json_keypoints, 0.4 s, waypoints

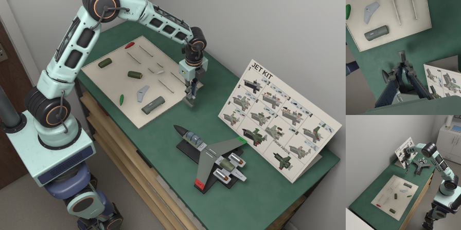R 549 -102 161, 0 0 -100, 100 -1 0, 10. Base. Camera -74 -754 1203, 38 47 -80, 78 -62 0
{"arm": {"points": [549.2, -102.4, 281.0, 534.3, -101.6, 161.0, 564.1, -101.9, 161.0]}, "base": [0.0, 0.0, 0.000]}

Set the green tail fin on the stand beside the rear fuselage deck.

{"arm": {"points": [524.5, -246.9, 290.0, 510.7, -248.1, 170.0, 538.6, -246.3, 170.1]}}
